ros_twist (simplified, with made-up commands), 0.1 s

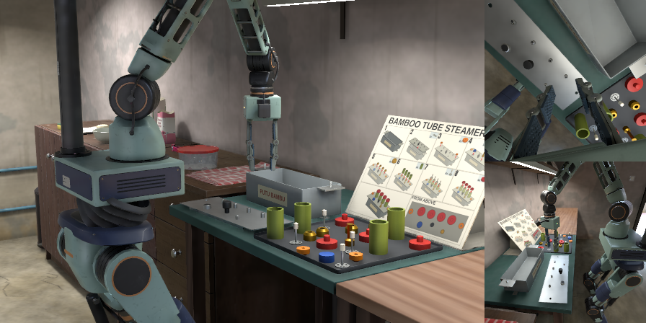R 424 58 942, 0 0 -100, 90 -44 0, 44. Base. Camera -650 -1540 1283, 53 83 -17, 84 -54 -1

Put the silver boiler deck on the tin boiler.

twist: {linear: {x: -0.102, y: 0.176, z: -0.098}, angular: {x: 0.01, y: -0.01, z: 1.06}}
gripper: {position: 0.044}
cmd_vel: {linear: {x: 0.000, y: 0.000}, angular: {z: 0.00}}
